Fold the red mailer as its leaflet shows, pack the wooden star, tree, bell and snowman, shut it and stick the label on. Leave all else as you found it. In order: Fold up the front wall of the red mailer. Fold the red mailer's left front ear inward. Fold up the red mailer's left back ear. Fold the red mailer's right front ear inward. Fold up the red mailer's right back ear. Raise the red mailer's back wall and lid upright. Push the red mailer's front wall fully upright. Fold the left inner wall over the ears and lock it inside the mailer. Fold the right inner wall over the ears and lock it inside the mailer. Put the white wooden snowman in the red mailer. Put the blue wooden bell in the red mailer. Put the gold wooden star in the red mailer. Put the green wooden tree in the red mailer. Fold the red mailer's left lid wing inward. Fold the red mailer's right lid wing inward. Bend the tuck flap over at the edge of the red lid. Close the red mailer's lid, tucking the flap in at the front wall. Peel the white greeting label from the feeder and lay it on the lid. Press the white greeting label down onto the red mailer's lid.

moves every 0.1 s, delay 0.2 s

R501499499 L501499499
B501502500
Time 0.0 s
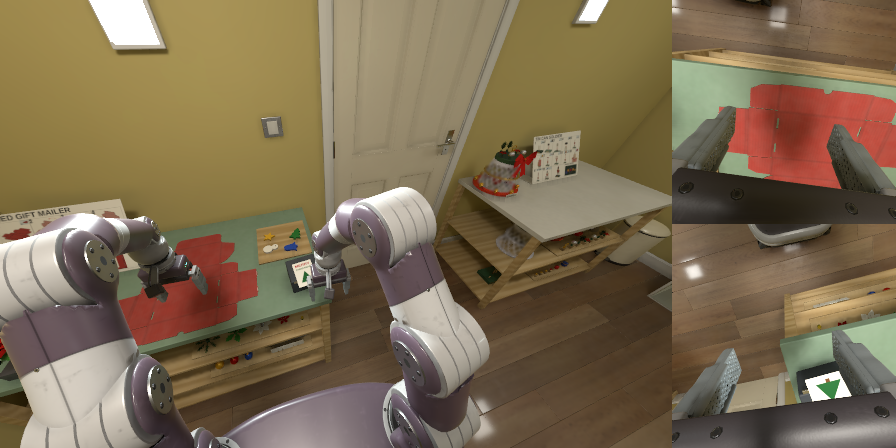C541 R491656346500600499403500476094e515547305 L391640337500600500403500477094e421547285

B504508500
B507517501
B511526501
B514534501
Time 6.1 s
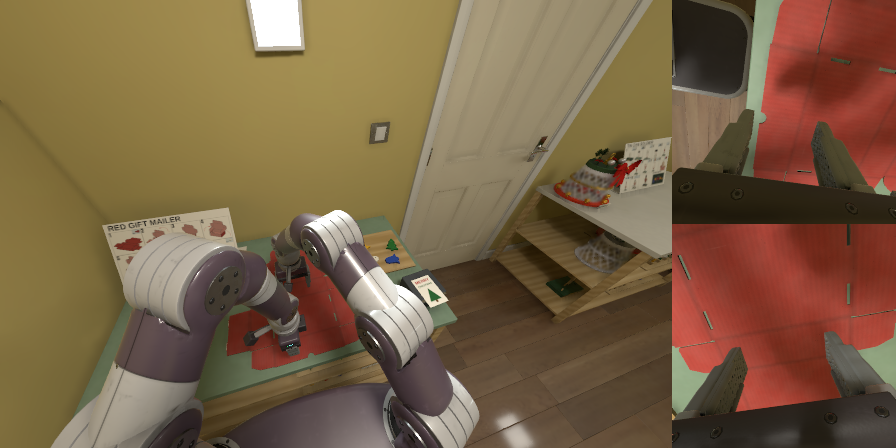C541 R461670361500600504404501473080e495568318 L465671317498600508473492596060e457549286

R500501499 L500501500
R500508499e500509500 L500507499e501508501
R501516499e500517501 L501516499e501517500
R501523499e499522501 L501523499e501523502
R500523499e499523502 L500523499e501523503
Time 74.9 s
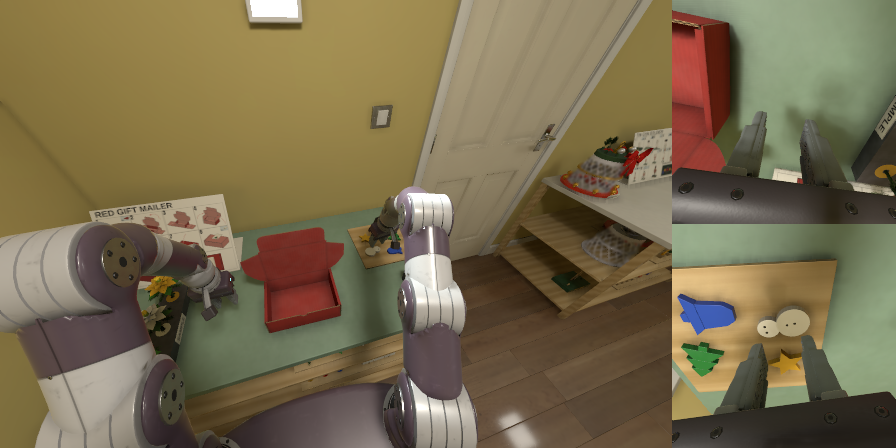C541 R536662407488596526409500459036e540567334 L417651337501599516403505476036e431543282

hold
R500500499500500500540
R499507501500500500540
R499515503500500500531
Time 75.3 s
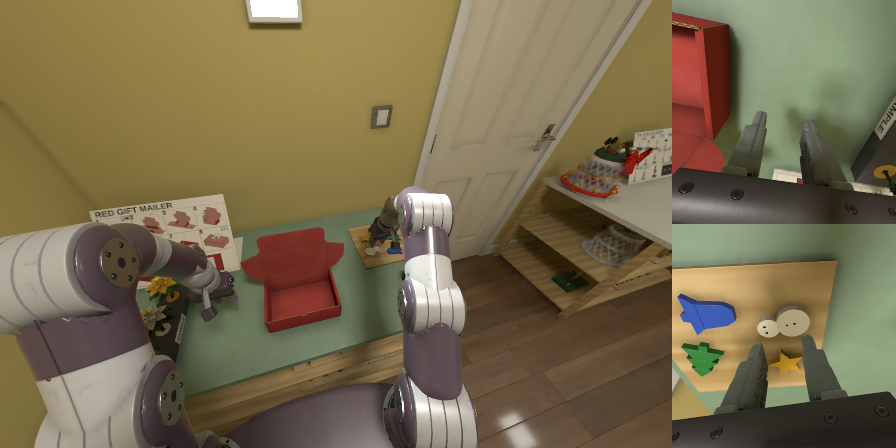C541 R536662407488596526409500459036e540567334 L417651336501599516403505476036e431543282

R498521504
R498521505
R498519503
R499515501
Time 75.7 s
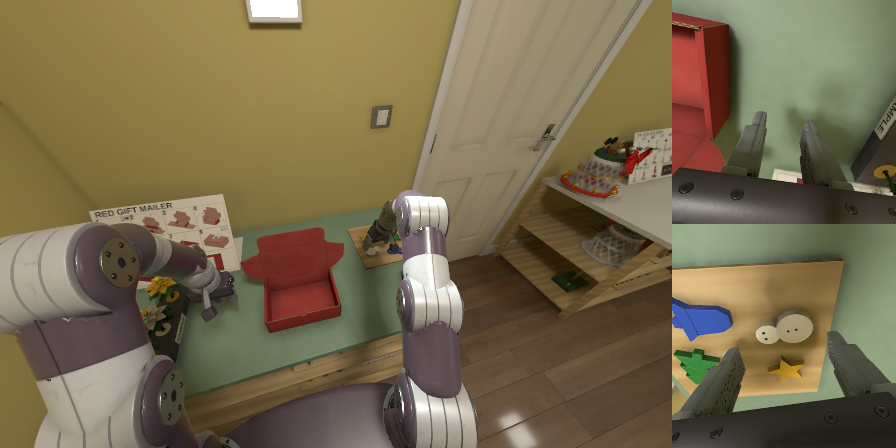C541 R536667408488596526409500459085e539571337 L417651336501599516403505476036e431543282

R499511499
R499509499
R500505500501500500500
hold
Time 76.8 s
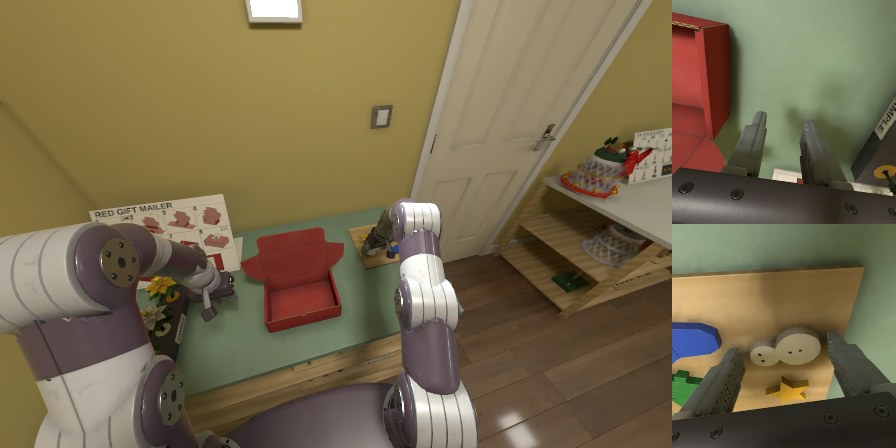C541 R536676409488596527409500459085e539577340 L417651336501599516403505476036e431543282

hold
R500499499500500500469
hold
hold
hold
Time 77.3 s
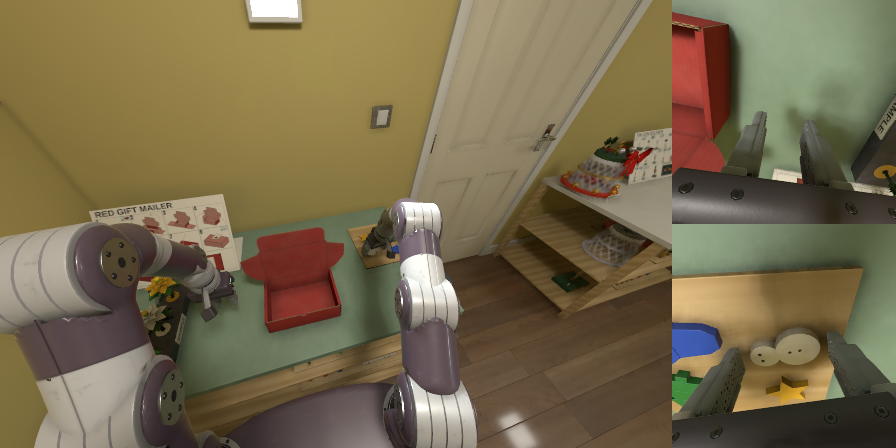C541 R536676409488596527409500459073e539577339 L417651336501599516403505476036e431543282

R500492499
R501478497500501500500
R500468489499502500500
R498467477499503500500
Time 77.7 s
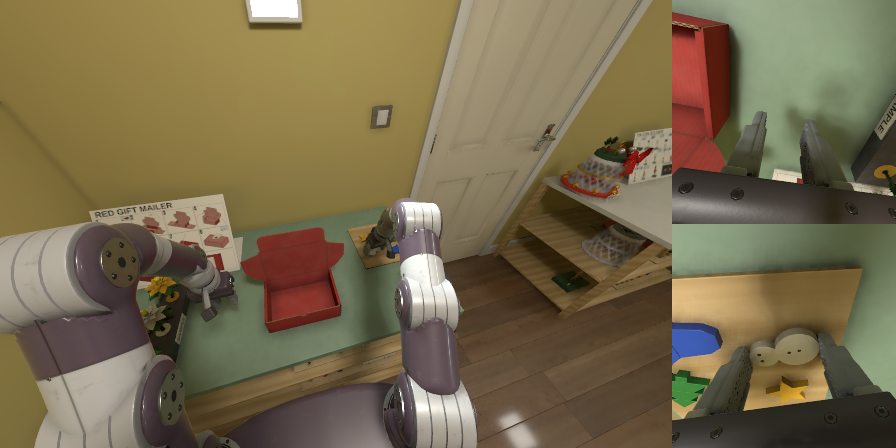C541 R536675409488596527409500459068e539576339 L417651336501599516403505476036e431543282

R494472465499504500500
R491479455498504500500
R486485451498503500500
R482488450498503500500
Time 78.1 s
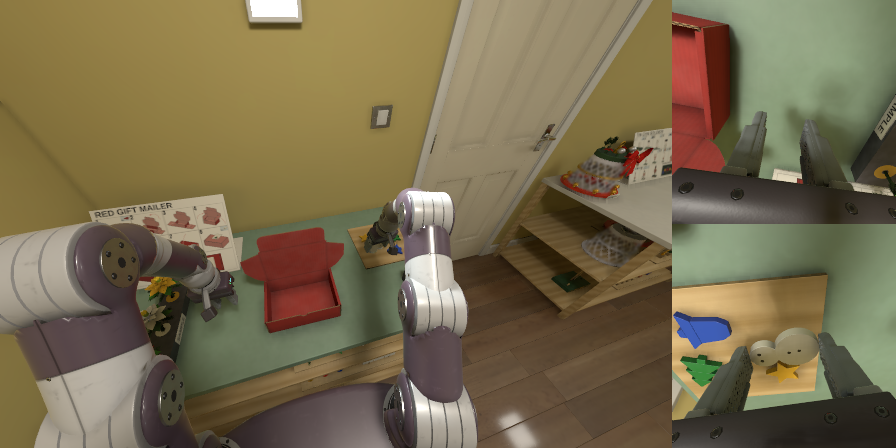C541 R535663401489596527407500463068e538563331 L417651336501599515403505476036e431543282

R476490453498503500500
R470492456498503500500
R464495460498503500500
R460497464498503500500
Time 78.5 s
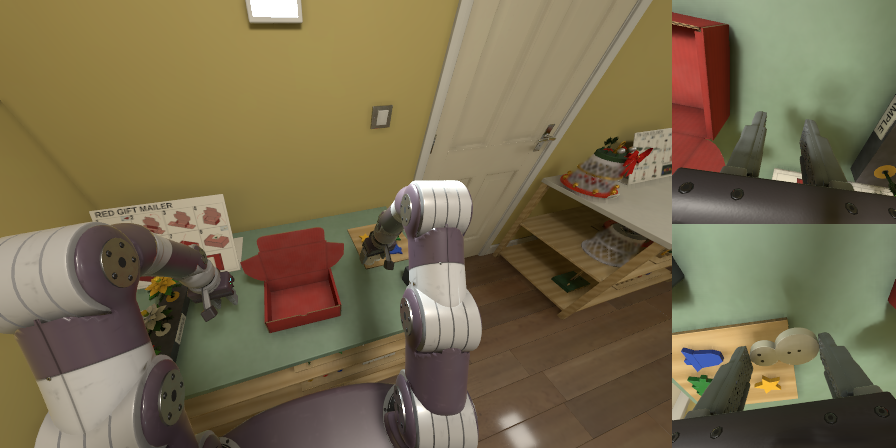C541 R526657379491596526405500469068e532549315 L417651336501599515403505476036e431543282

R457497467498503500500
R456497468498503500500
R453498473 L500499499
R450500482499502501500
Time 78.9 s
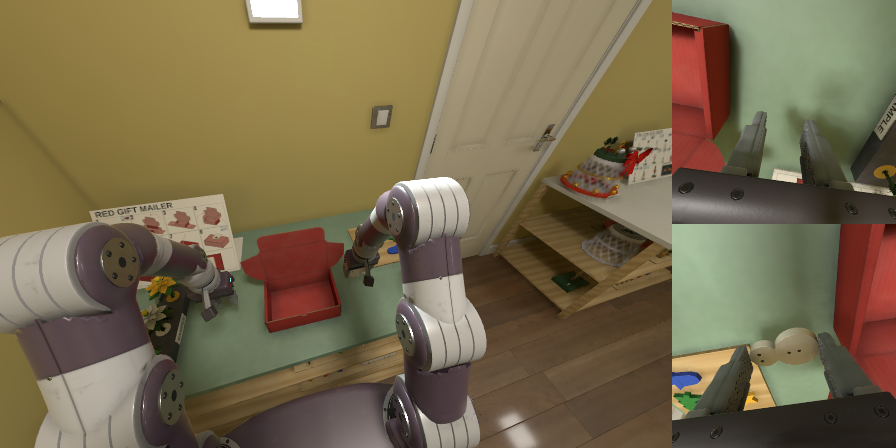C541 R512655366493597525404500473068e526545309 L417651336501599515403505476036e431543282

R448501493
R448502503
R454510508
R465523508
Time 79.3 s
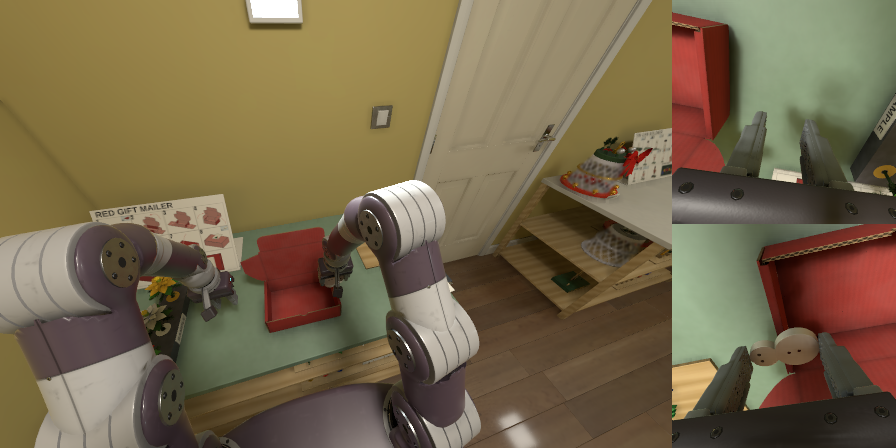C541 R492655359495597524403501476068e516545306 L417651336501599516403505476036e431543283

R478534506
R490540503
R497537501
R500529500
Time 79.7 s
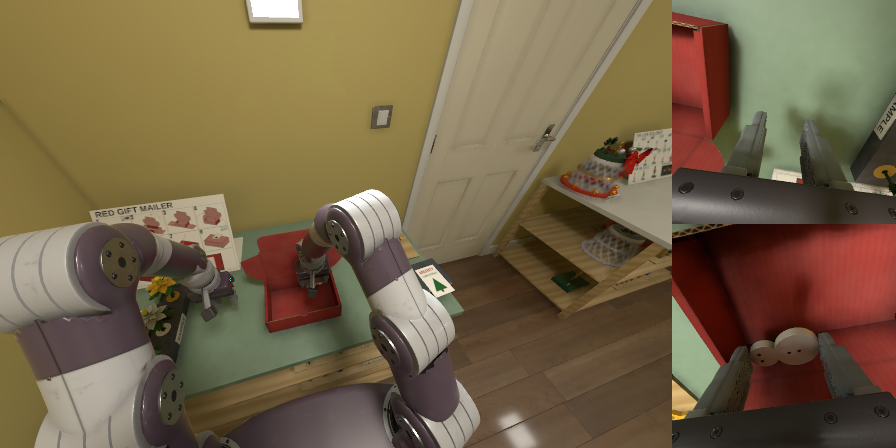C541 R477664362495597523403500476068e505554312 L417651336501599516403505476036e431543282

R500518499
R500507499
hold
hold
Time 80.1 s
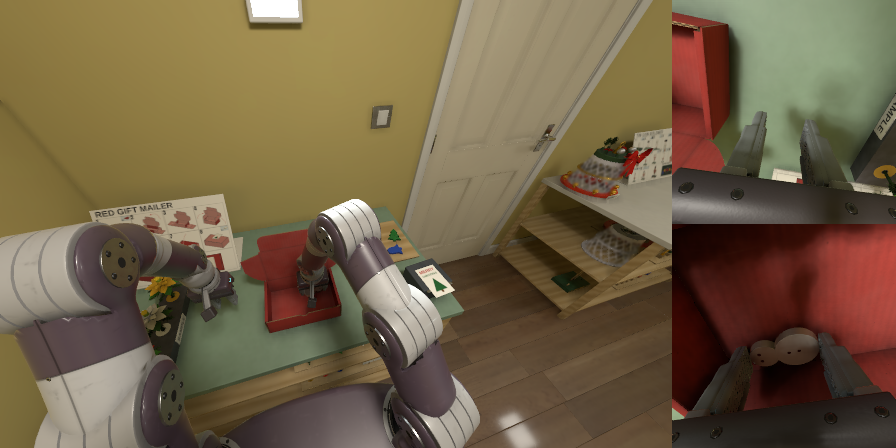C541 R476676362494597523403500476068e501562318 L417651336501599516403505476036e431543282

hold
hold
hold
R501500500
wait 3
R501499499500500500510
R501499499500500500509
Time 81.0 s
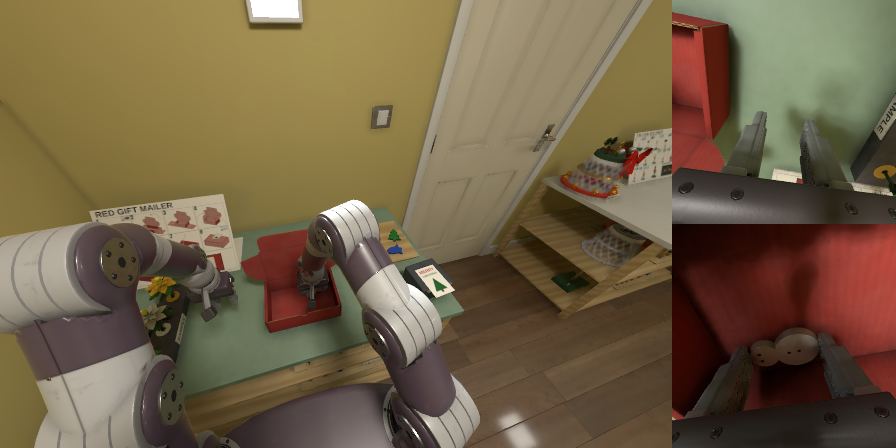C541 R476677363494597524403500476068e501562318 L417651336501599516403505476036e431543282

hold
hold
R501491499
R501477499
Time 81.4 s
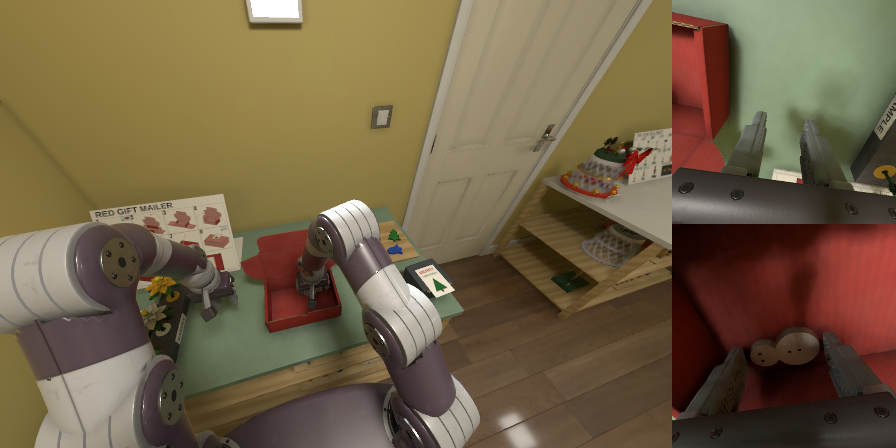C541 R476677363494597524403500476077e501562318 L417651336501599516403505476036e431543282

R503462498
R506453495
R518458492
R536474490
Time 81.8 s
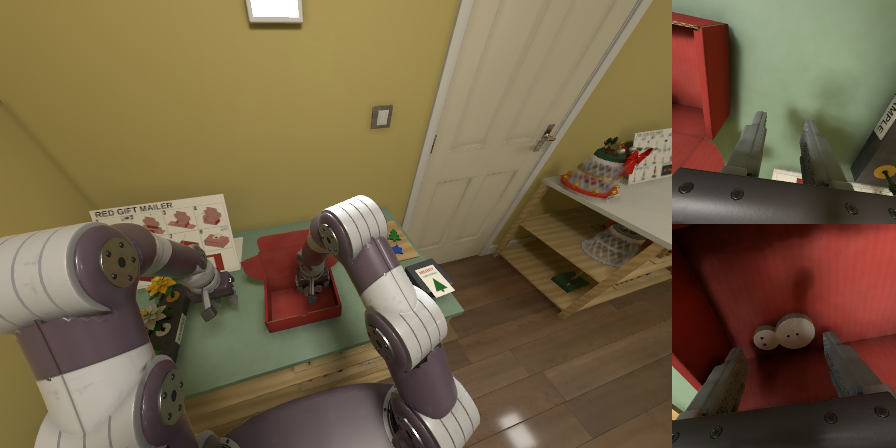C541 R477668362494597524403500476077e504556314 L417651336501599516403505476036e431543282

R549488491
R555495494
R555498502
R553500514
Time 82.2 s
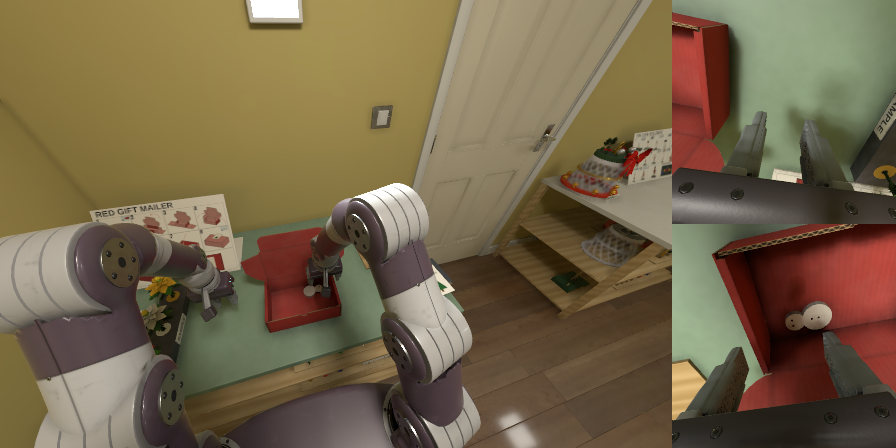C541 R489656359493597524403499476077e515546306 L417651336501599516403505476036e431543283

R551501523501501499500
R550501527
R549501528501501499500
R549501528
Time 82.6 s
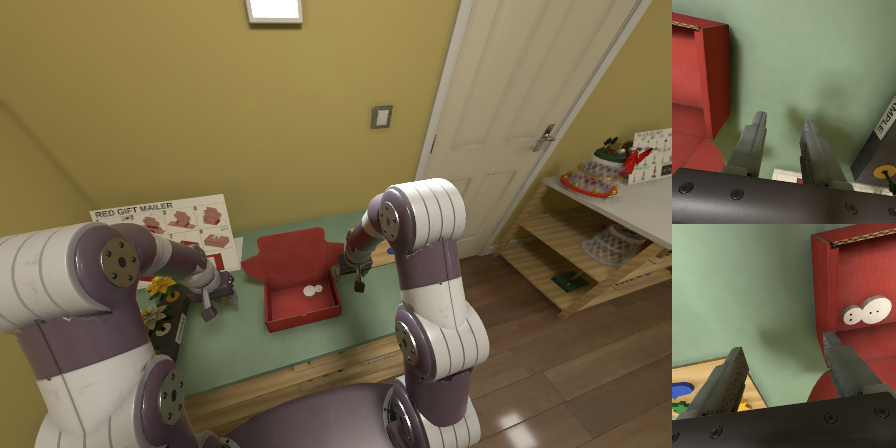C541 R511656364493597524403499476077e525545308 L417651336501599516403505476036e431543282

R549502529501501499500
R547502531502501499500
R544503535
R541505538502501500500
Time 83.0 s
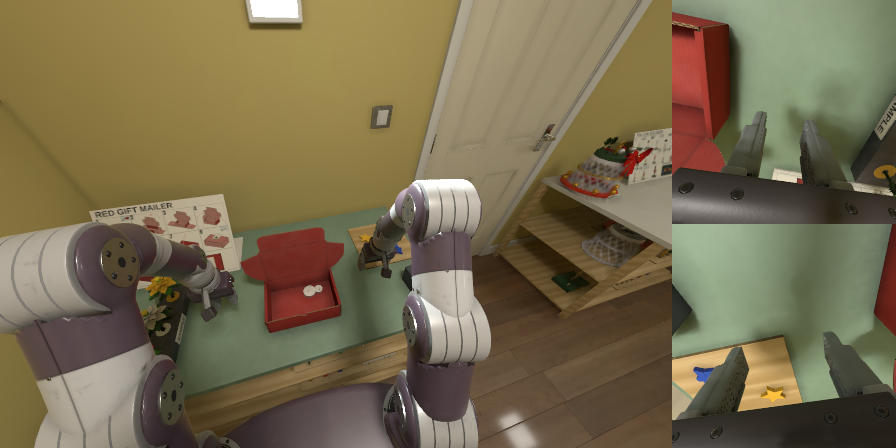C541 R530656376493597524403499476077e535549315 L417651336501599516403505476036e431543282

R538507540
R536507542502502499500
R532507541502502499500
R527506537
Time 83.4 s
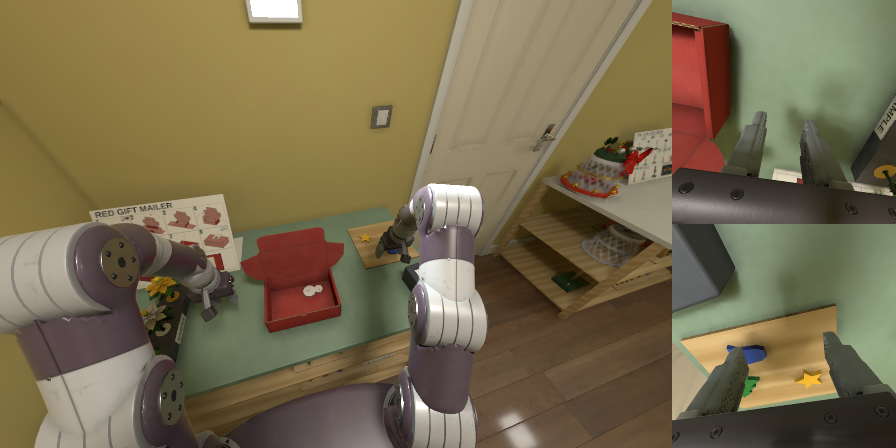C541 R547658392492596526403499477077e544557325 L417651336501599516403505476036e431543282

R520505526502501500500
R510502513
R503500503
R500499499501500499500
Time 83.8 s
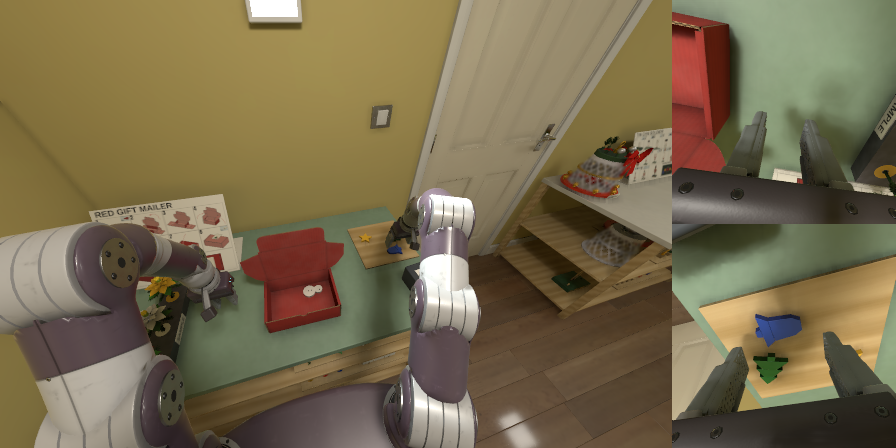C541 R558661407493596527402499479077e550569333 L417651336501599516403505476036e431543282

hold
hold
hold
R499510503500499500512
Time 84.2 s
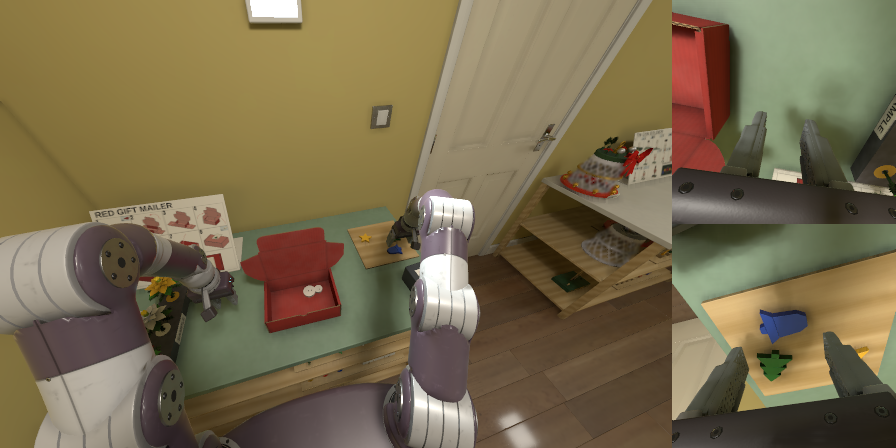C541 R559662408494596529402500479077e550569334 L417651336501599516403505476036e431543282

R498521507500498500500
R497527507500498500500
R498525505500498500500
R499519502
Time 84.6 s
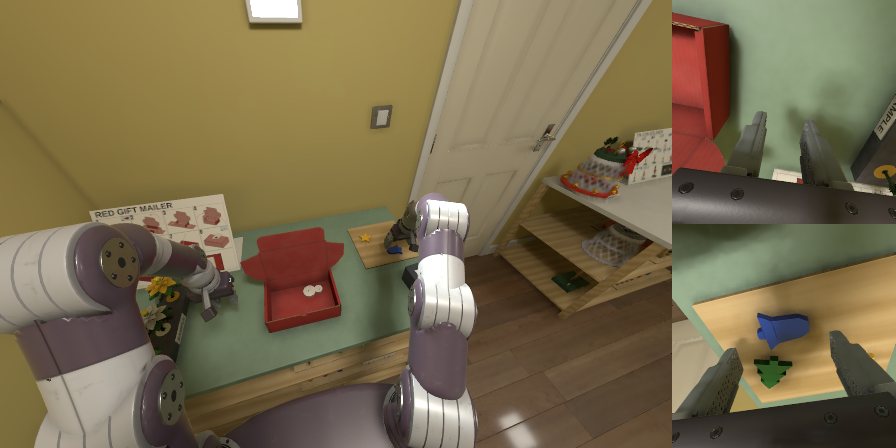C541 R559668410493596528403500477089e550573336 L417651336501599516403505476036e431543282

R500514500
R500507499
hold
hold
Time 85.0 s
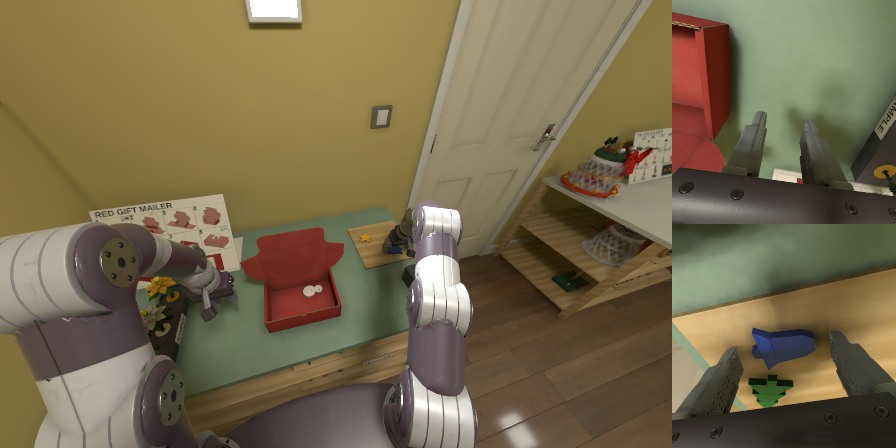C541 R558676411493596528403500476089e551580339 L417651336501599516403505476036e431543282

hold
hold
R499498499
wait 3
R499499500501500500460
R499499499501500500460
R499498499500500500466
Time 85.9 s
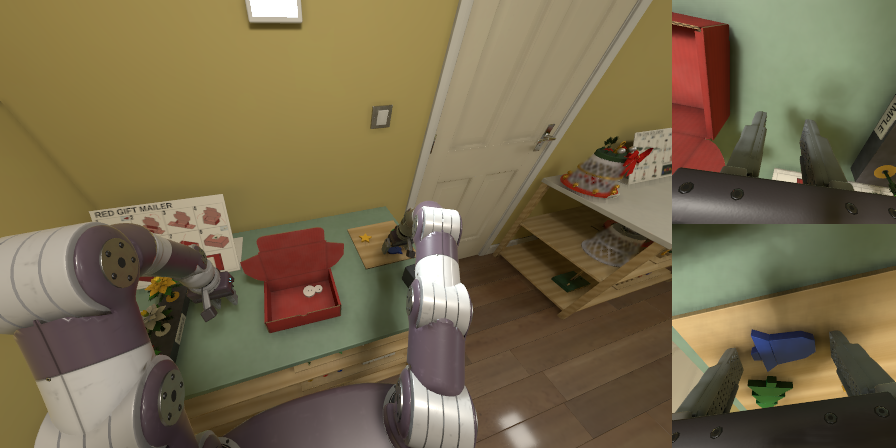C541 R558676411493596528403500476081e550580339 L417651336501599516403505476036e431543282

R500498499
R500491498
R501478496
R497468489
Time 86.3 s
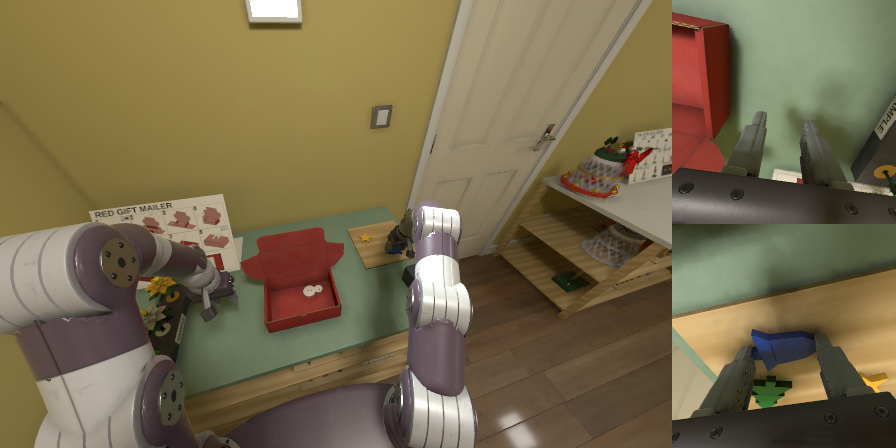C541 R558676411493596528403500476062e550580339 L417651336501599516403505476036e431543282

R490467477499500499500
R482473467
R475481460498500500500
R470486457
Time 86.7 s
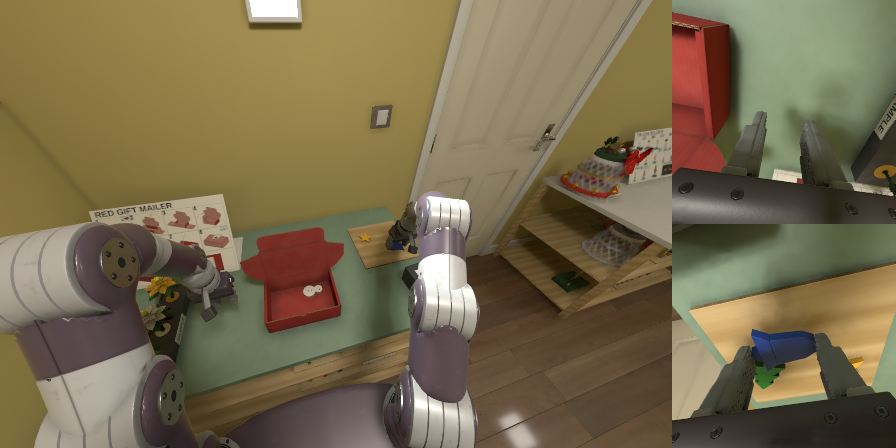C541 R556664405494596529403501476062e549570334 L417651336501599515403505476036e431543282

R468489456498500500500
R465490458
R462492461498500500500
R459495464
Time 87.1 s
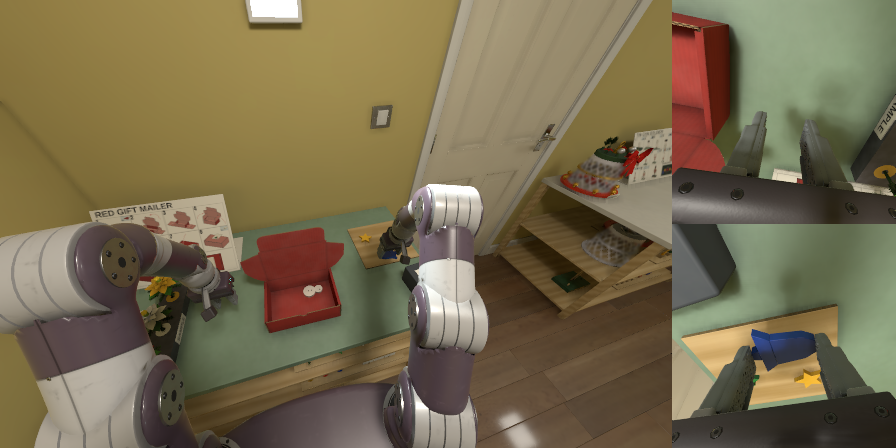C541 R544658387494596527403501476062e542556323 L417651336501599515403505476036e431543282

R456497467
R454498469498499501500e478487487 Le500501500
R453498470
R453499471
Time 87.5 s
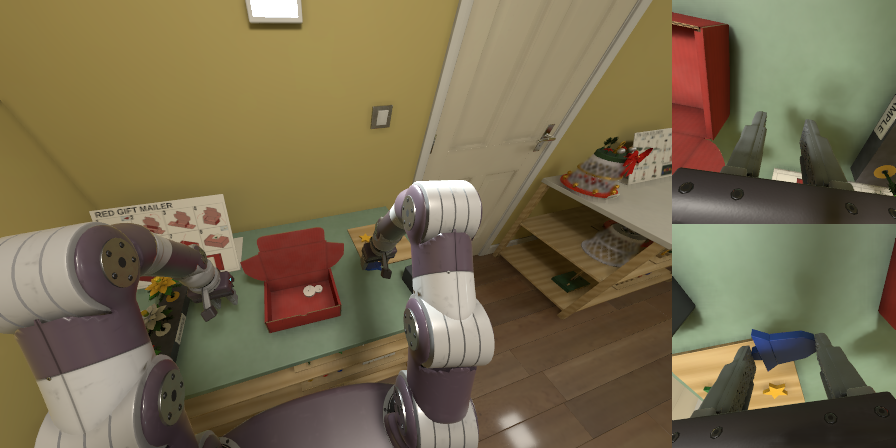C541 R526656373495596526403501476062e533548313 L417651336501599515403505476036e431543282

R452499471
R452499471
R453499471499500501500
R453501470
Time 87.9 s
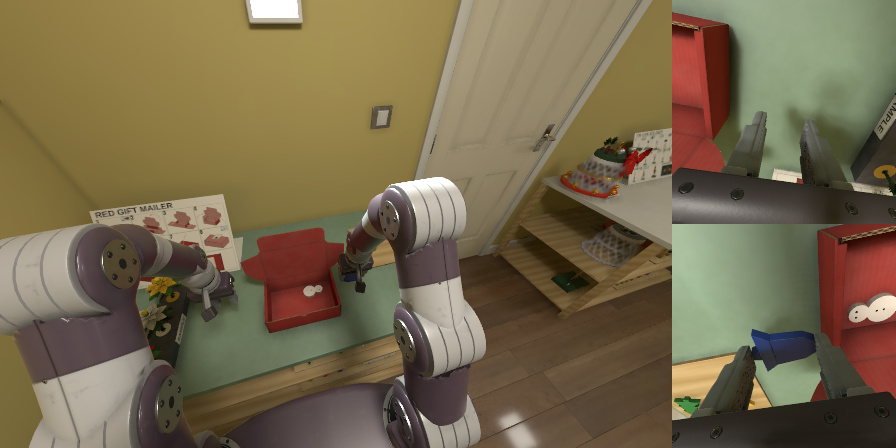C541 R507655362495597525403501476062e524544308 L417651336501599516403505476036e431543282

R453503469
R459510473
R469524480
R481535489
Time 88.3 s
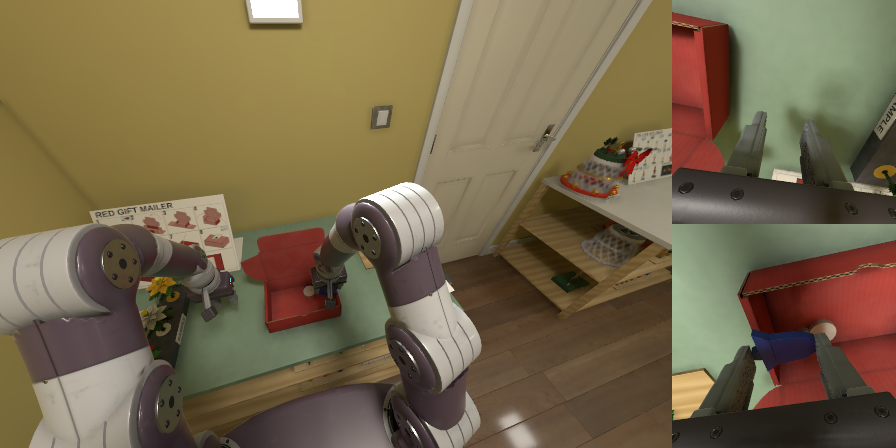C541 R488656350495597525403501476062e515544302 L417651336501599516403505476036e431543282

R491541497
R497538499499500501500
R500529499
R501518499
